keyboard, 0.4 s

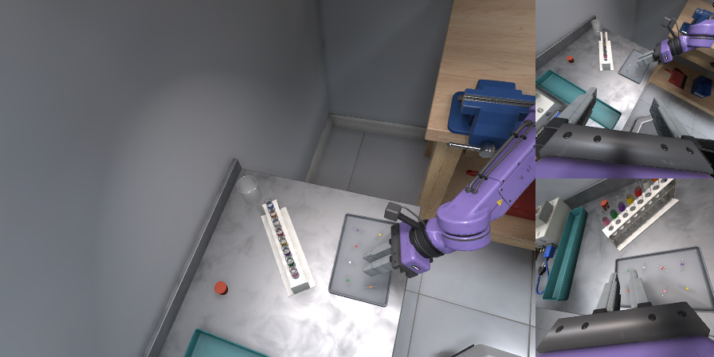R 56 793 252, -73 69 -6, 15 24 96, 20. L 4 623 -4, -4 67 74, 100 2 4, 94. Camera 884, -17 84 51, 98 20 0

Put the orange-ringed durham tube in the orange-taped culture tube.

R> d15 f35 s13 i9 q6 j2
